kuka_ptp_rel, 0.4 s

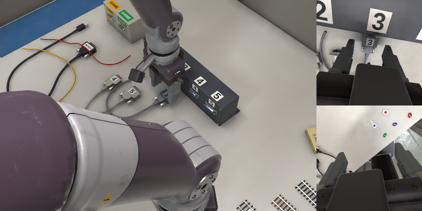R joints -35 30 31 82 0 37 35, 410 55 981, 0 0 -100, 0 -100 0, 94. L joints 35 60 22 77 -1 22 0, 414 435 825, -1 0 -100, 56 -83 0, 56. Torso joints 794. Camera 393 -97 1524, 0 57 -82, 100 -7 -5

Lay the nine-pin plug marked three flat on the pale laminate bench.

R: PTP_REL {A1 0.01, A2 -0.10, A3 0.05, A4 0.11, A5 0.00, A6 -0.08, A7 -0.01}
L: PTP_REL {A1 0.21, A2 4.67, A3 -0.34, A4 -3.77, A5 1.24, A6 -0.48, A7 -2.19}
